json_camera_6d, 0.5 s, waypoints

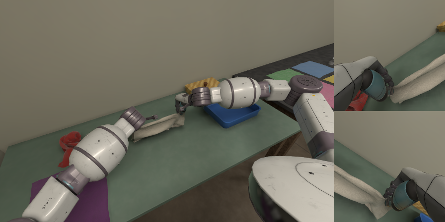R 82 2 962, -3 64 77, -43 -71 57, 0, tips 21 48 154, 33 62 155, 6 62 155. L -175 88 880, -3 64 77, 43 70 -57, 0, tips 22 -50 152, 31 -67 155, 6 -63 152. Base. Camera 773, -5 -76 -65
{"right": {"position": [0.082, 0.002, 0.962], "rotation": [-0.904, 0.312, -0.292, -0.427, -0.706, 0.565], "gripper": 0.000, "thumb": [0.021, 0.048, 0.154], "index": [0.033, 0.062, 0.155], "middle": [0.006, 0.062, 0.155]}, "left": {"position": [-0.175, 0.088, 0.880], "rotation": [0.903, -0.311, 0.295, 0.428, 0.701, -0.571], "gripper": 0.000, "thumb": [0.022, -0.050, 0.152], "index": [0.031, -0.067, 0.155], "middle": [0.006, -0.063, 0.152]}, "base": [0.000, 0.000, 0.000]}

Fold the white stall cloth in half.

{"right": {"position": [0.098, 0.047, 0.961], "rotation": [-0.904, 0.311, -0.292, -0.422, -0.749, 0.510], "gripper": 0.000, "thumb": [0.025, 0.074, 0.143], "index": [0.029, 0.046, 0.148], "middle": [0.007, 0.053, 0.151]}, "left": {"position": [-0.157, 0.134, 0.879], "rotation": [0.903, -0.312, 0.294, 0.425, 0.741, -0.519], "gripper": 0.000, "thumb": [0.024, -0.070, 0.144], "index": [0.029, -0.052, 0.148], "middle": [0.006, -0.061, 0.151]}, "base": [0.000, 0.000, 0.000]}
